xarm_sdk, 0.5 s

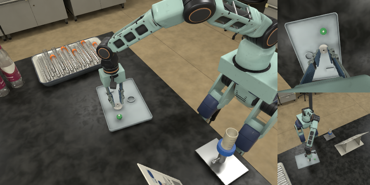R 555 -264 48, 0 0 -100, 99 -14 0, 30. Base. Camera 812 402 763, -35 -63 -69, -85 53 -5
arm.set_servo_cartesian([555.4, -263.7, 47.5, -179.7, -0.1, 81.9])
arm.set_gripper_position(187)
base.move(0.0, 0.0, 0.0)

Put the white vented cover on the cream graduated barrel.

arm.set_servo_cartesian([555.5, -263.1, 36.6, -179.8, -0.1, 81.9])
base.move(-0.1, 0.0, 0.0)
